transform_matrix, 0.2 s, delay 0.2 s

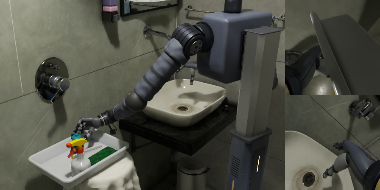R 519 -182 944, 41 12 -90, 86 27 43, 96, tips 15 -12 123, 21 106 124, 4 106 125, -13 107 122, -28 104 102. L 440 560 812, -47 84 -26, -87 -49 1, 24, tips 15 -20 124, 15 -73 125, 6 -45 63, -10 -42 56, -22 -42 51. Base. Camera -911 1148 1622, 75 -54 -38, -58 -81 0
right matrix: -0.296 0.863 0.409 0.519 0.955 0.270 0.123 -0.182 -0.004 0.427 -0.904 0.944; gripper: 0.096; thumb: 0.015 -0.012 0.123; index: 0.021 0.106 0.124; middle: 0.004 0.106 0.125; ring: -0.013 0.107 0.122; little: -0.028 0.104 0.102
left matrix: 0.120 -0.873 -0.473 0.440 -0.230 -0.488 0.842 0.560 -0.966 0.008 -0.259 0.812; gripper: 0.024; thumb: 0.015 -0.020 0.124; index: 0.015 -0.073 0.125; middle: 0.006 -0.045 0.063; ring: -0.010 -0.042 0.056; little: -0.022 -0.042 0.051
base: 0.000 0.000 0.000

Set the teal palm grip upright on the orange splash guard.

left matrix: 0.121 -0.873 -0.472 0.440 -0.231 -0.488 0.842 0.561 -0.965 0.007 -0.261 0.803; gripper: 0.008; thumb: 0.016 -0.034 0.121; index: 0.016 -0.059 0.122; little: -0.021 -0.042 0.052
